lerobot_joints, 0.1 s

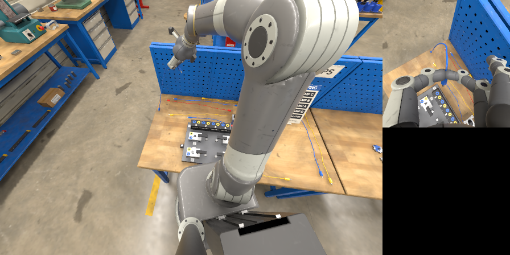R joints 22 13 27 101 3 47 34, 681 90 452, 45 28 -84, 60 -80 6, 0, tips 0 -12 158, 30 94 177, 0 6 161, -30 94 177. Torso joints 881. Base. Camera 7 144 895, 51 -10 -85, -19 -98 0
{"j1.pos": 21.7, "j2.pos": 12.7, "j3.pos": 26.6, "j4.pos": 100.7, "j5.pos": 2.6, "j6.pos": 46.7, "j7.pos": 33.7, "grip.pos": 0, "thumb_x.pos": 0.0, "thumb_y.pos": -11.7, "thumb_z.pos": 158.5, "index_x.pos": 30.3, "index_y.pos": 94.3, "index_z.pos": 176.6, "middle_x.pos": 0.0, "middle_y.pos": 6.2, "middle_z.pos": 161.3, "ring_x.pos": -30.3, "ring_y.pos": 94.5, "ring_z.pos": 176.6, "t1.pos": 880.8, "forward.pos": 0.0, "left.pos": 0.0, "turn_left.pos": 0.0}

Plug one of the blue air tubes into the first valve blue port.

{"j1.pos": 28.4, "j2.pos": 13.3, "j3.pos": 26.1, "j4.pos": 101.6, "j5.pos": 5.8, "j6.pos": 51.0, "j7.pos": 20.2, "grip.pos": 0, "thumb_x.pos": 0.0, "thumb_y.pos": 13.3, "thumb_z.pos": 138.5, "index_x.pos": 30.3, "index_y.pos": 93.7, "index_z.pos": 177.1, "middle_x.pos": 0.0, "middle_y.pos": -32.8, "middle_z.pos": 125.3, "ring_x.pos": -30.3, "ring_y.pos": 93.9, "ring_z.pos": 176.5, "t1.pos": 880.8, "forward.pos": 0.0, "left.pos": 0.0, "turn_left.pos": 0.0}
